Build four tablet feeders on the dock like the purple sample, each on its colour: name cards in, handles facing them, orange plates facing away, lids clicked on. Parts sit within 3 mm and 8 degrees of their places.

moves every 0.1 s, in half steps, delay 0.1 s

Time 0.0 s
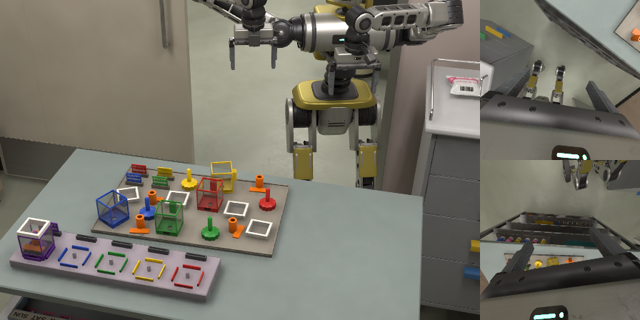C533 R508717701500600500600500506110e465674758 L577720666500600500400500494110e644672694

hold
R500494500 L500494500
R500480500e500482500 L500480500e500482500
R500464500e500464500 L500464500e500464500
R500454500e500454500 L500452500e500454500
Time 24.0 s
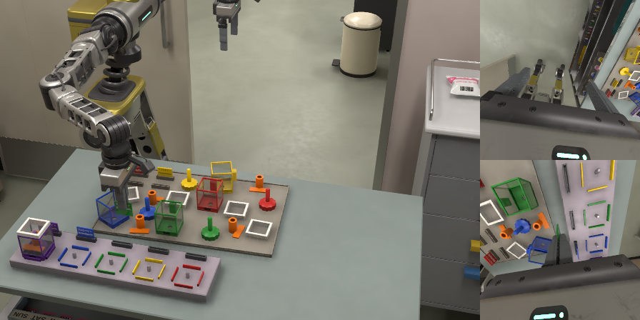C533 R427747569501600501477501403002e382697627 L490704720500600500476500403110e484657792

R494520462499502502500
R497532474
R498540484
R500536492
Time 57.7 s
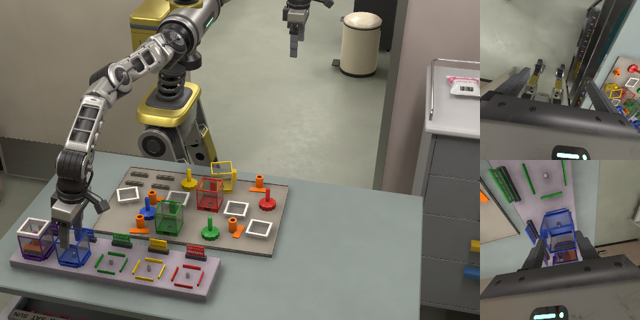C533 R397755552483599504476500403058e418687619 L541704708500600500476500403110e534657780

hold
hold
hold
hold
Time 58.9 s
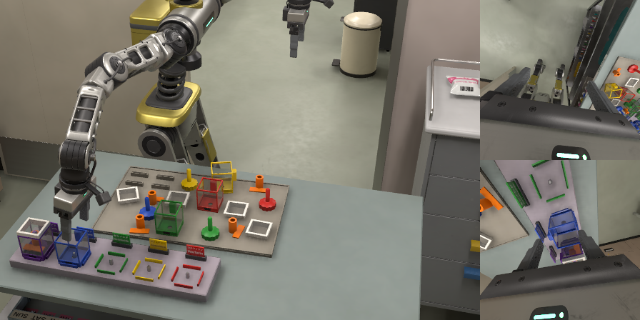C533 R404750556488599506459500409069e414678622 L541704708500600500476500403110e534657780

R587500553493568489500e470440535
R597500559491576490500e476440535
R599502561489578490500
R597502559490578492500
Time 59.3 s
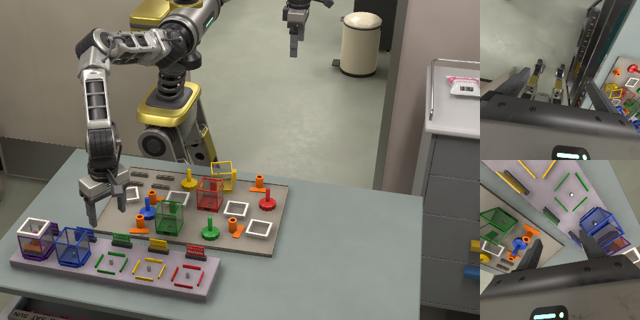C533 R421750566496600504423499436072e410669628 L541704708500600500476500403110e534657780

R597500559490578492500
R594500558488578495503
R587500553487574497500
R577502548489566499500
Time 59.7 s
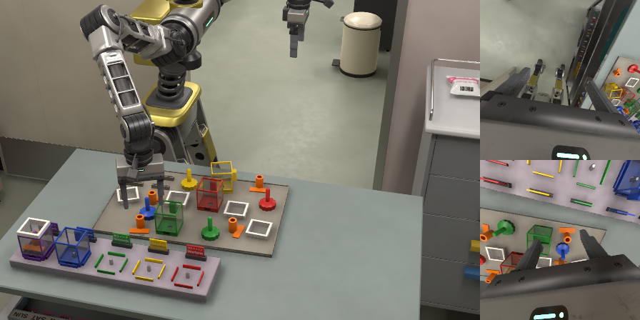C533 R441749578500600495401499487075e414655634 L541704708500600500476500403110e534657780

R559510536491550498500
R540516525496534499500
R520520513498518499500
R507520504
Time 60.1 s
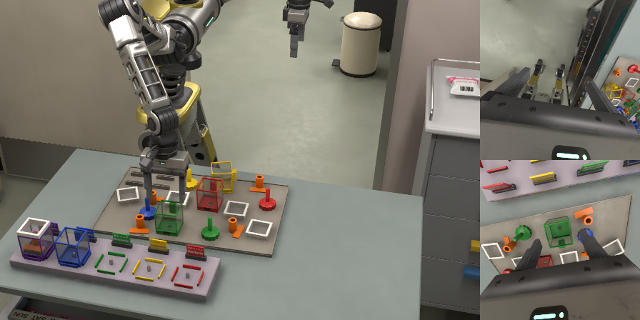C533 R452752585498599490402500520075e426647634 L541704708500600500476500403110e534657780

R500514500
hold
hold
hold
R500508500
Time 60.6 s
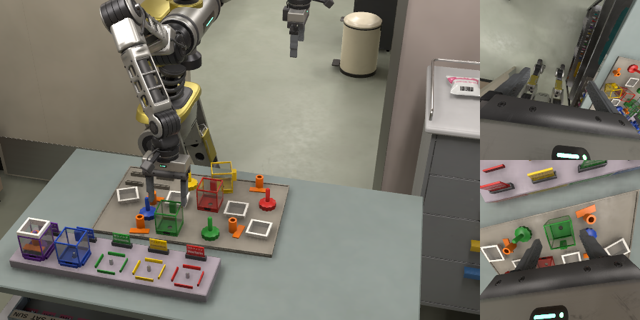C533 R452754585498599489402500521075e426648633 L541704708500600500476500403110e534657780

R500520500
R499532498
R499538498
R500536500
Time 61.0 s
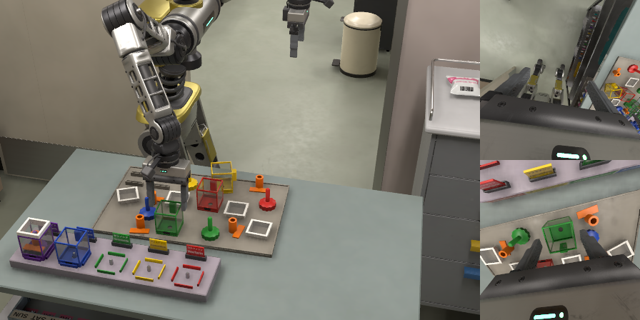C533 R452759585498599490402500521075e427650631 L541704708500600500476500403110e534657780

R500526500
R500512500
hold
hold
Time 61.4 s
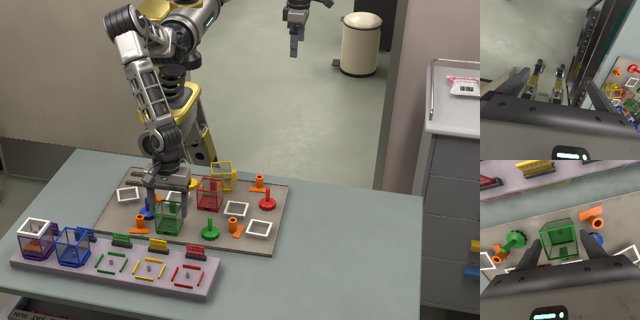C533 R452763585498599489402500521075e429653629 L541704708500600500476500403110e534657780

R500500500500500500479
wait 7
R500500500500500500496
hold
hold
R500486500500500500505
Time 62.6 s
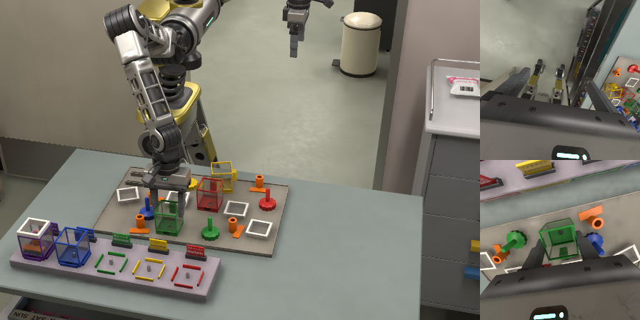C533 R452763585498599489402500521058e429653629 L541704708500600500476500403110e534657780

R498468499
R491444488
R481428476
R465424455500502500500
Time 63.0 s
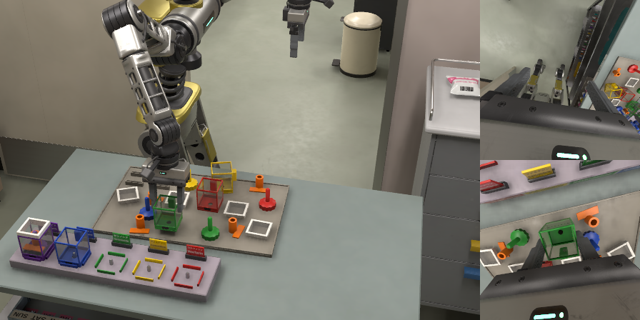C533 R451755583498599489402500521058e425649633 L541704708500600500476500403110e534657780

R453430440
R441450425500502500500
R432470415
R428488409500502500500
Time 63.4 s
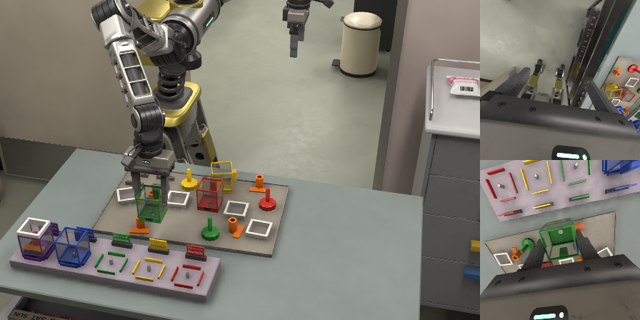C533 R442743572498599490402500522058e420650634 L541704708500600500476500403110e534657780

R428498409
R435504418499502502500
R444508430
R459520449498502501500
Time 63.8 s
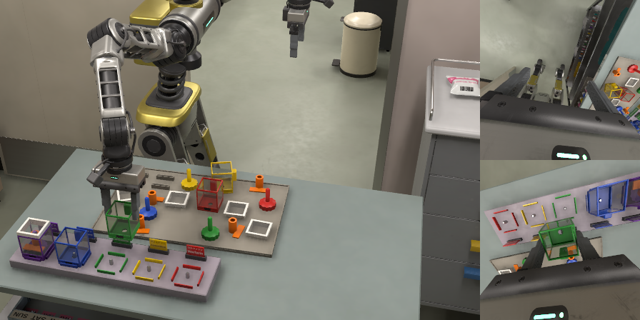C533 R427742554498600490403500523058e419663626 L541704708500600500476500403110e534657780

R474532465498502501500
R485532481
R494524493
R500512500
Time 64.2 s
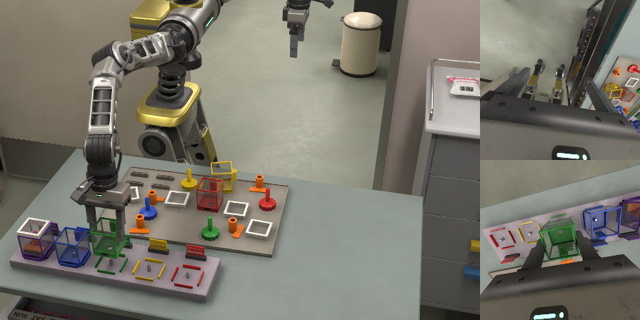C533 R421748545497599490403500524058e421675621 L541704708500600500476500403110e534657780

hold
R500500500
hold
hold
R500504500
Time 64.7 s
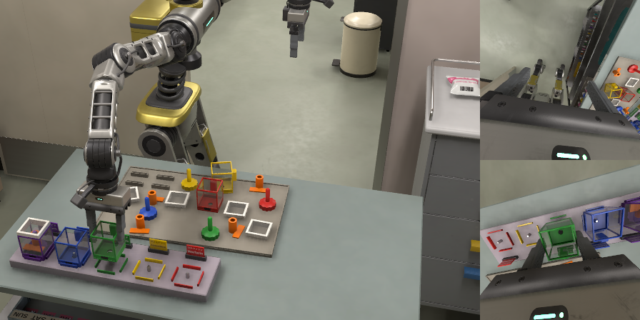C533 R421749546497599489403500524058e421675621 L541704708500600500476500403110e534657780

R500512500
R500522500
R500528500
R500530500
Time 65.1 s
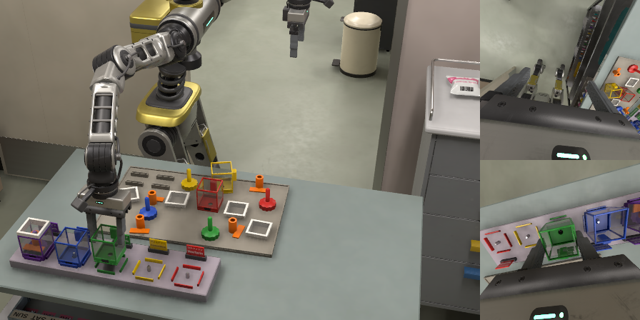C533 R421752546497599490403500524058e421676620 L541704708500600500476500403110e534657780

R500530500
R500524500
R500516500
R500508500
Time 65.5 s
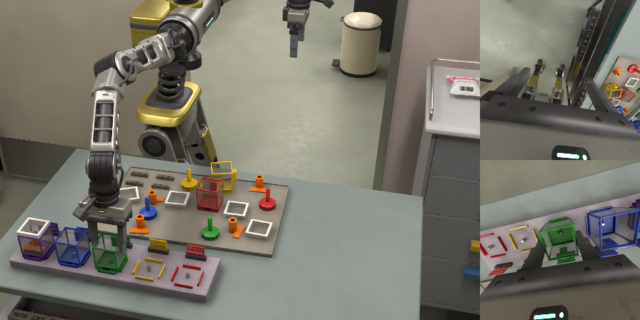C533 R421758545497599489403500524058e422679619 L541704708500600500476500403110e534657780

R500502500
hold
hold
R500502500500500500511
hold
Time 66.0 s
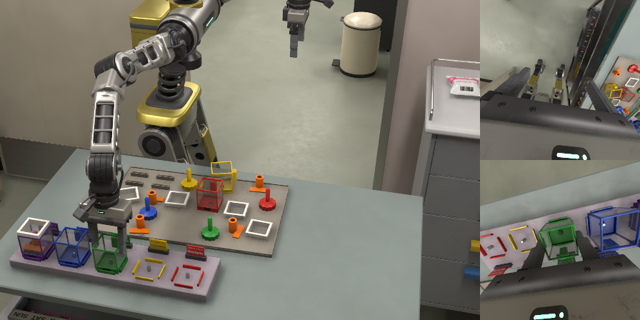C533 R421758545498599489403500524058e422680619 L541704708500600500476500403110e534657780

hold
hold
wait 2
R500486500
R500472500
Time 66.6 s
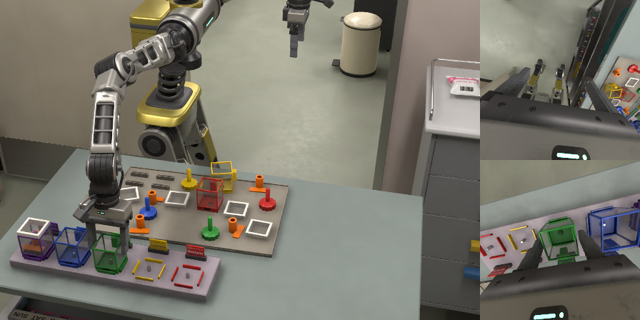C533 R421759545498599490403500524069e422680619 L541704708500600500476500403110e534657780

R500458500
R502454501
R511466511
R524482529498500501500
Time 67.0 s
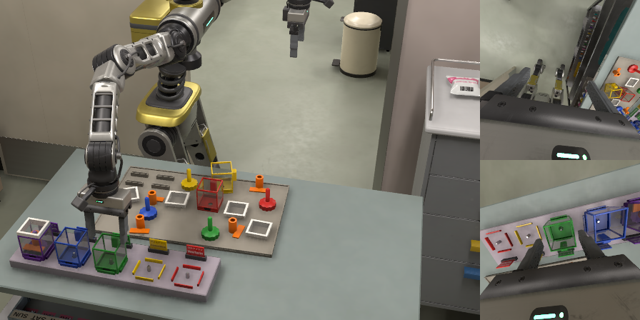C533 R421750546497599489403500524069e421675620 L541704708500600500476500403110e534657780

R542494549496500501500e483442529
R557498566496500501503
R574500582496500501500
R583500594496500501500
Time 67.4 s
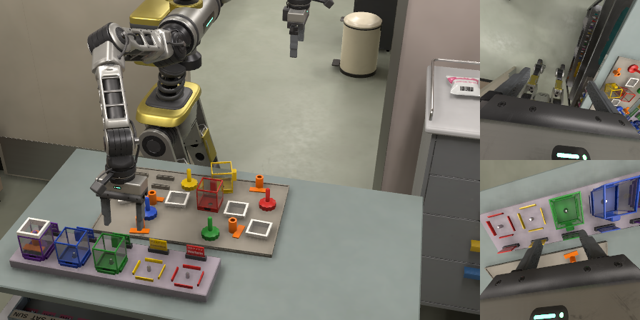C533 R431749557497599487403500524072e418664626 L541704708500600500476500403110e534657780

R589500600496500501500
R589500600496500501500
R589502600496500501500
R589502600496500499503
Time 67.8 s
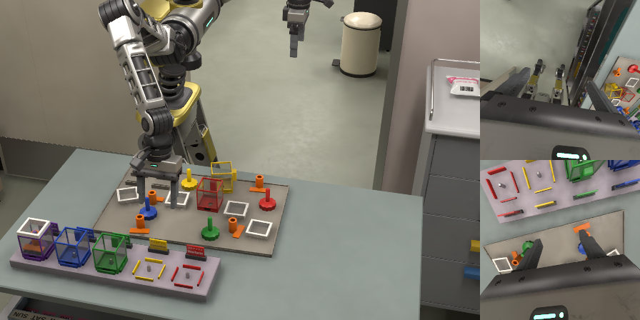C533 R450748578495598482403499524072e425648634 L541704708500600500476500403110e534657780

R588502603496500499500e562456531
R587500601496500501500e544470524
R578500589496500501500e524486512
R565502574496500501500e512498499
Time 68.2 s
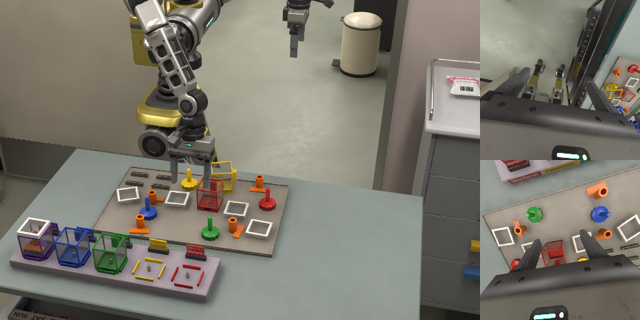C533 R468748599494597478403500523075e438638640 L541704708500600500476500403110e534657780

R547512554e509508487
R535520536e509516481
R517524518499502498500e505520480
R506524507e501518481
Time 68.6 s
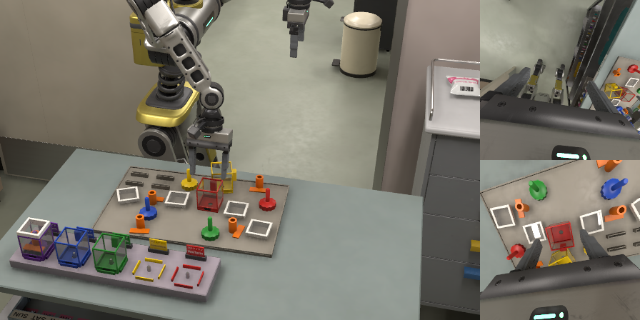C533 R478751610494597477403500523075e441639639 L541705708500600500476500403110e534657780

R500514500e499512488
hold
hold
hold
R499508498e500508492
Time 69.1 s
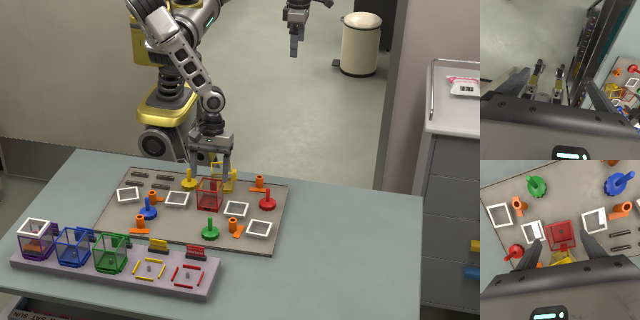C533 R478754610494597477403500524075e441642636 L541704708500600500476500403110e534657780

R499520498e499518482
R500532500e499530471
R500538500e505532472
R500536500
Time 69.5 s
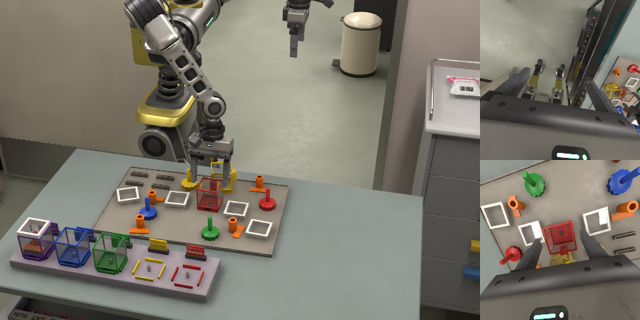C533 R478759610494597477403500524075e441645633 L541704708500600500476500403110e534657780

R500526500
R500512500
hold
R500500500
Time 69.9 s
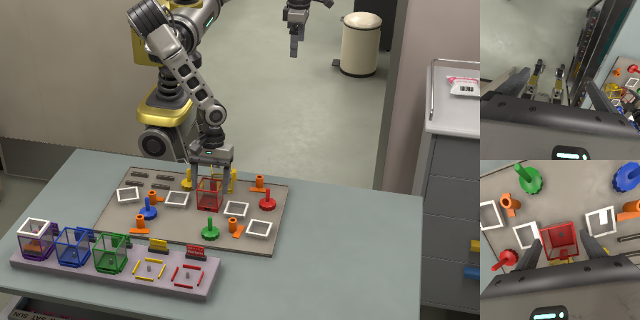C533 R478763610495597477403500524075e443649629 L541704708500600500476500403110e534657780

R500500500500500500479
hold
hold
hold
hold
R500500500500500500496
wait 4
R500486500500500500505
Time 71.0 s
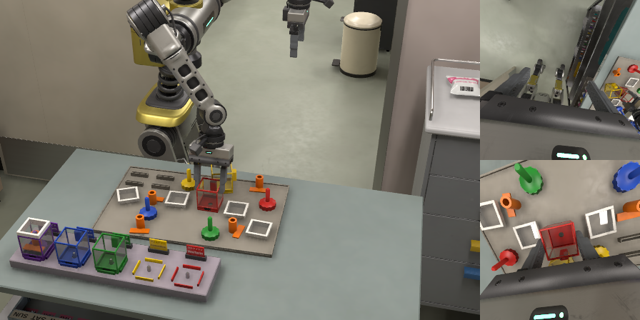C533 R478763610495597477403500524058e443649629 L541704708500600500476500403110e534657780

R500468500
R498444494e458480522
R498428486e430492519
R497424464e426502516
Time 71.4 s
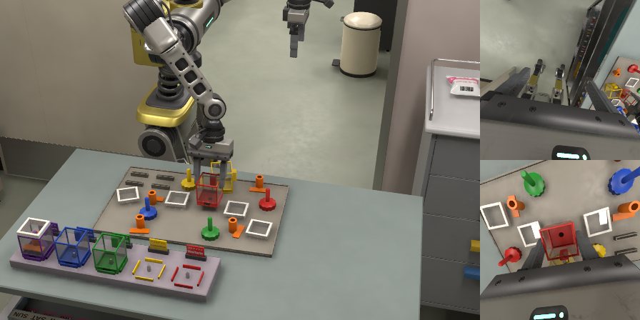C533 R478757609495597476403500524058e439646632 L541704708500600500476500403110e534657780

R491432442e445504513
R487450414e469512500
R486470394e487526483
R485488380
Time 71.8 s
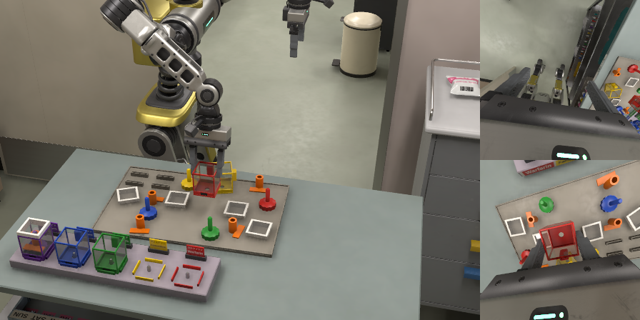C533 R476742597495597477403500524058e426647635 L541704708500600500476500403110e534657780

R483496374
R482500372
R482500372
R482500372
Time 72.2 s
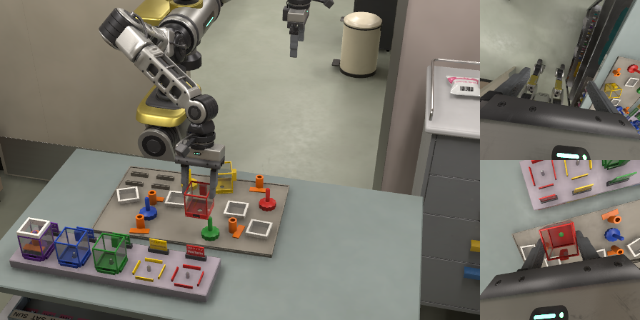C533 R473741571495597477403500524058e427657627 L541704708500600500476500403110e534657780

R484500378
R487502404e539564467
R491504434
R495502450
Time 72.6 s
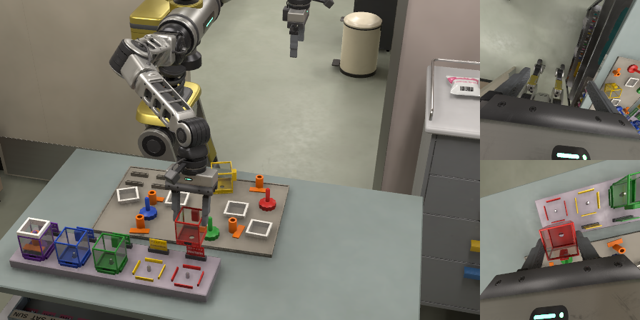C533 R469741547495597478403500524058e433672618 L541704708500600500476500403110e534657780

R494506454
R493516458
R493524467
R495524474498500501500
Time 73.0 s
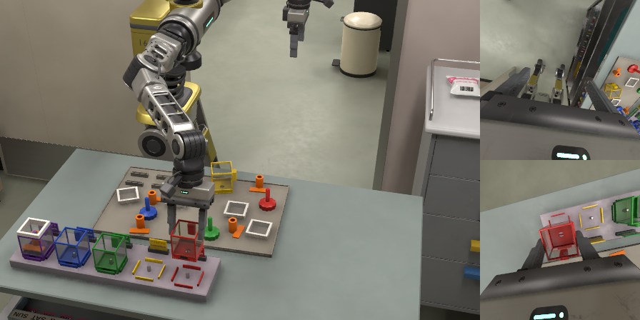C533 R468743537494597477403500524058e441680615 L541704708500600500476500403110e534657780

R498524484
R500522494
R500514500
hold
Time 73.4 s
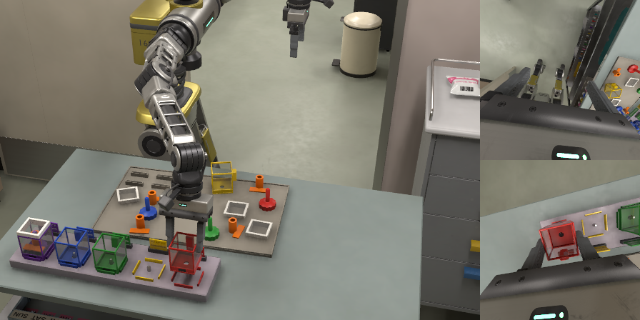C533 R468748534494597476403500524058e447684614 L541704708500600500476500403110e534657780

hold
R500500500
R500506500
R502512501
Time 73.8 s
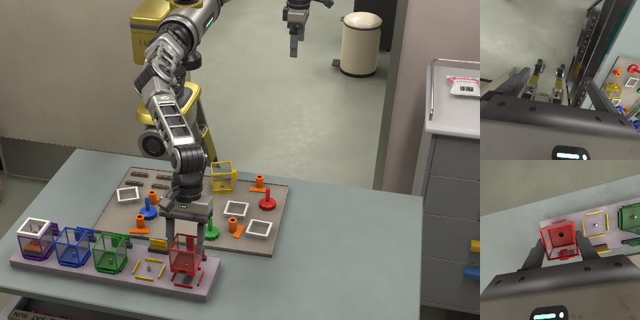C533 R468749534494597476403500524058e447685614 L541704708500600500476500403110e534657780

R502520501
R500526500
R498530499
R500530500
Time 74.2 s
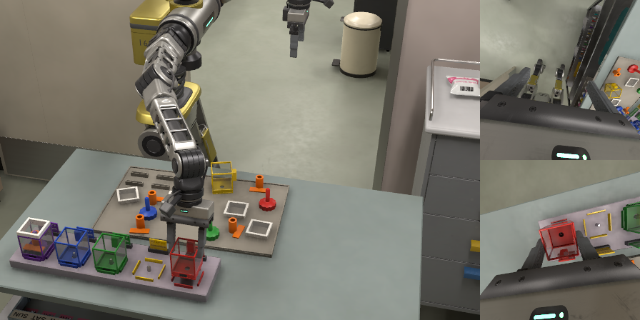C533 R468753534494597476403500524058e447686614 L541704708500600500476500403110e534657780

R500524500
R502516499
R500508500
hold
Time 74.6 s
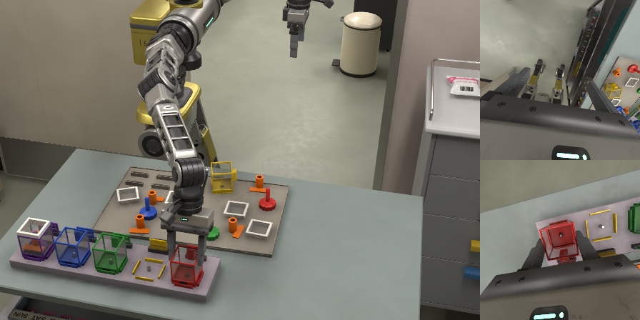C533 R468758534494597476403500524058e449689614 L541704708500600500476500403110e534657780

hold
R498502501500500500511
hold
R500500500
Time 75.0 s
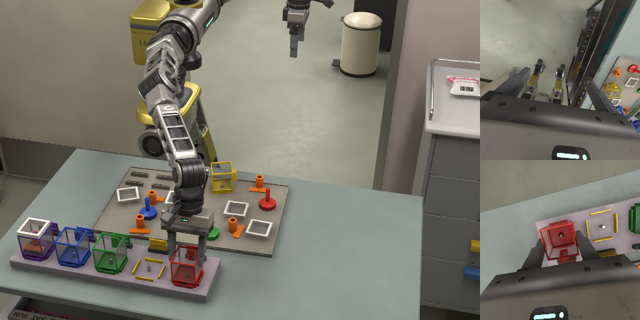C533 R468758534494597476403500524068e449689614 L541704708500600500476500403110e534657780

hold
hold
hold
R500486500
R500472500
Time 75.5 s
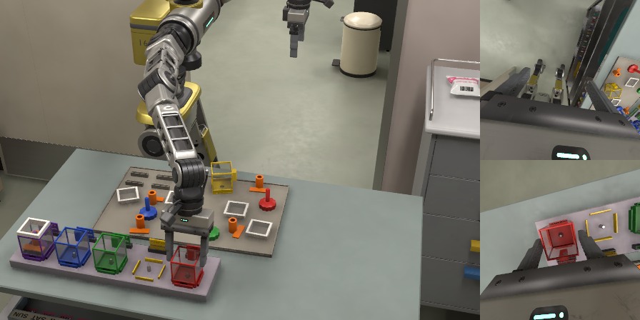C533 R468758534494597476403500524069e448689614 L541704708500600500476500403110e534657780

R500460500
R501456502
R504468514502492501500
R507484525504486501500
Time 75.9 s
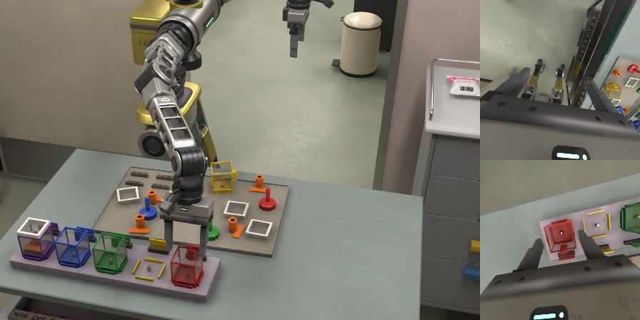C533 R468749534495597476403500523069e447685614 L541704708500600500476500403110e534657780

R509494533504480499500
R510498539504478499500e452482507
R513500542504476499500e463472510
R511498541504478499500e476464511
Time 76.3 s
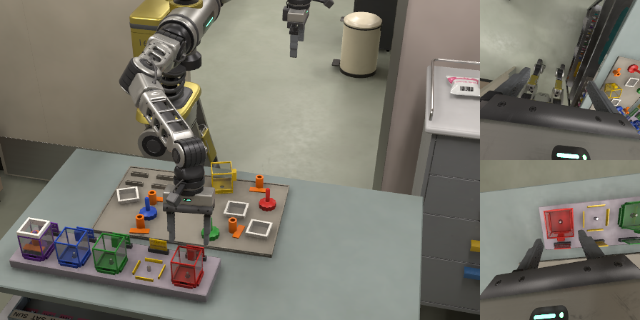C533 R470748542498598479400500509069e437682615 L541704708500600500476500403110e534657780

R509500543504476499503
R515500573508460500500
R523500608513440501503
R524498628514430505500
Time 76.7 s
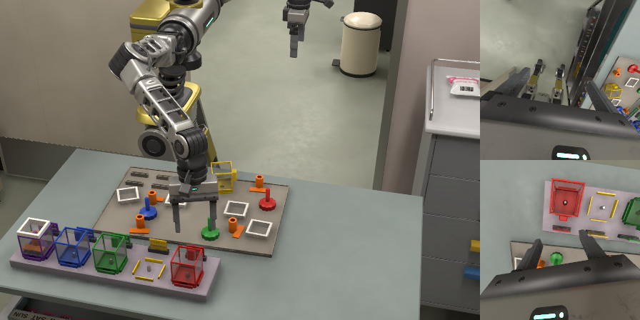C533 R473748555503598483401500483073e432673618 L541704708500600500476500403110e534657780

R525500632514426505500
R524500630512426507500
R524500628513426509500
R524500628511426510500
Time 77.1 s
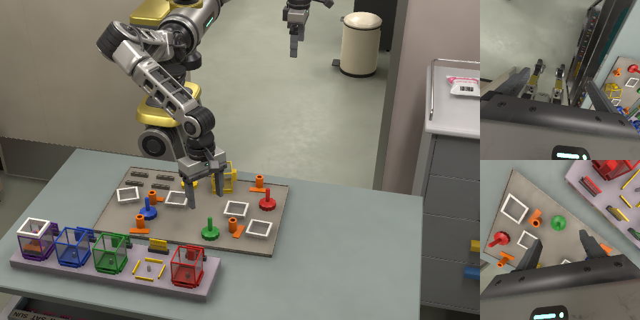C533 R478748582505600494424499435073e424662625 L541704708500600500476500403110e534657780

R524500628509426510500
R522500629507426512500
R521500625506428513500
R520500613506434513500
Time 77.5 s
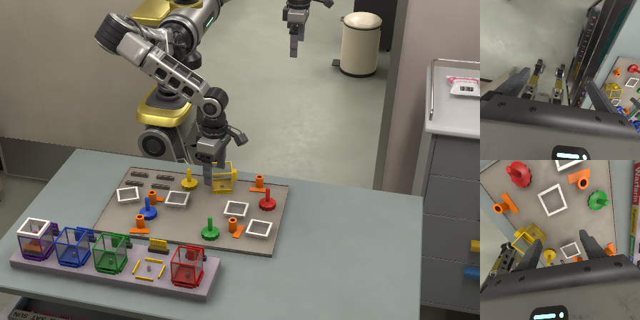C533 R482749610497600500469499405073e423658627 L541704708500600500476500403110e534657780

R517502595503444512500
R513510571502458508500
R509520549501472504500
R505524526501486502500
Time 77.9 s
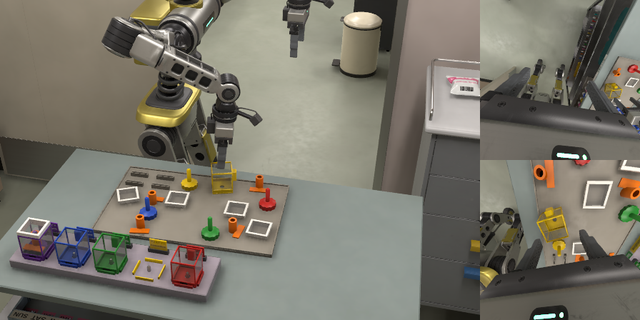C533 R485750628490600499506499400073e427659625 L541704708500600500476500403110e534657780

R502524508
R501516502502500499500
hold
hold
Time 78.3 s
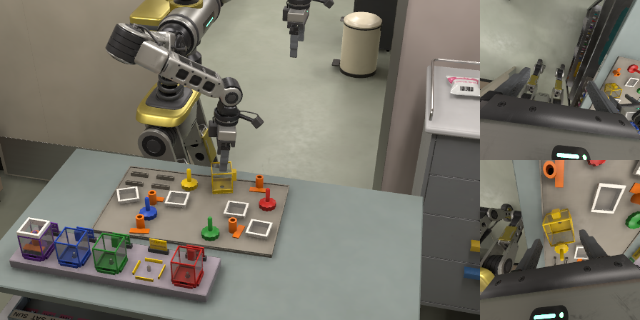C533 R486754630490599499509500400073e430662623 L541704708500600500476500403110e534657780

hold
R499508498
R498520499
R498532501
R500538500
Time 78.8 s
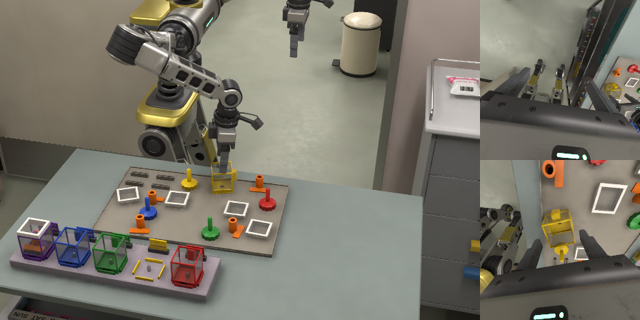C533 R485756630490599499509500400073e430663622 L541704708500600500476500403110e534657780

R500534500
R500526500
R500514500
hold
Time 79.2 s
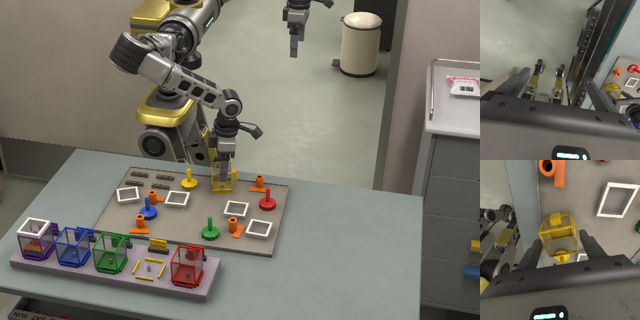C533 R485763630490599499509500400073e432668620 L541704708500600500476500403110e534657780

hold
R500500500500500500480
hold
hold
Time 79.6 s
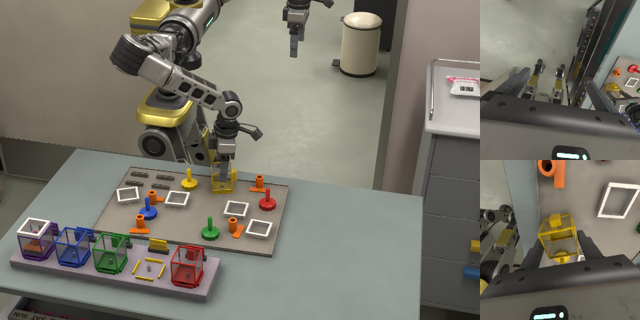C533 R485763630490599499509500400057e432668620 L541704708500600500476500403110e534657780

hold
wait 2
R500484500
R499468498500498500500
R493446483500492500500
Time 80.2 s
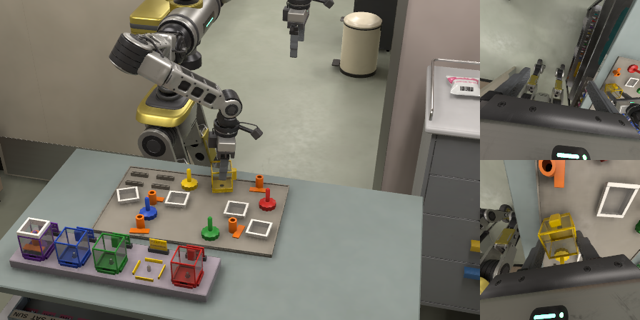C533 R485761630490599499509500400058e432668620 L541704708500600500476500403110e534657780

R485428467500486500500
R474420443500478500500
R465424422500470500500
R455444400500462500500
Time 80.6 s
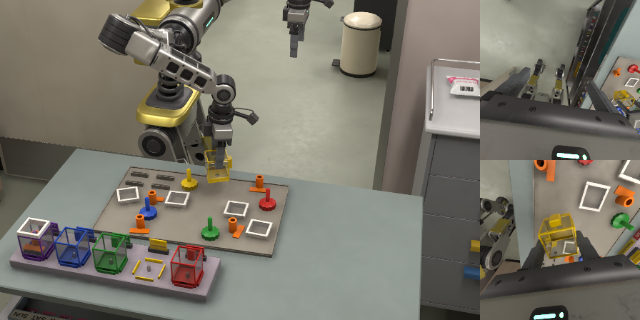C533 R481747621490600498522500402058e425658627 L541704708500600500476500403110e534657780

R449464385500456500500
R445484380498452501500
R445496380498452501500
R445500380498450501500
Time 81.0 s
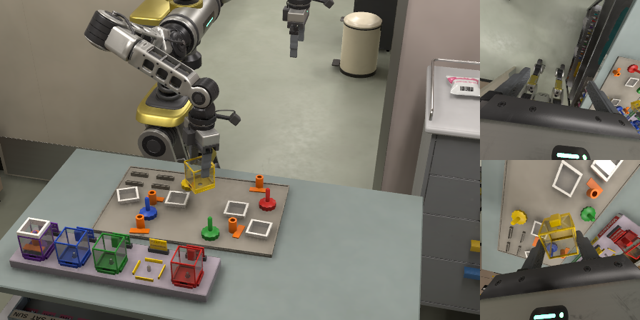C533 R470740597492600495551500414058e416657631 L541704708500600500476500403110e534657780

R445502378498450501500
R445502378499452502500
R447502378499452502500
R447502380498452501500
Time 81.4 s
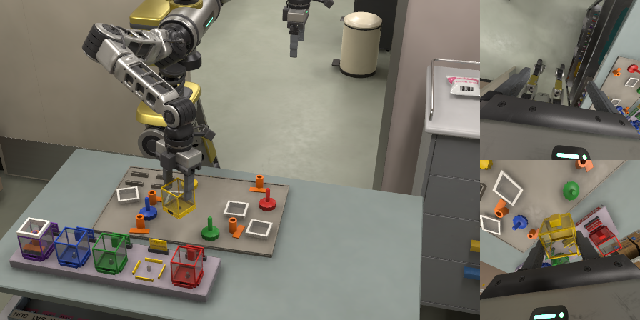C533 R459740572494600493577500437058e415664628 L541704708500600500476500403110e534657780

R448502381498452501500
R453508393498456501500
R461516409499462502500
R471530431499472502500
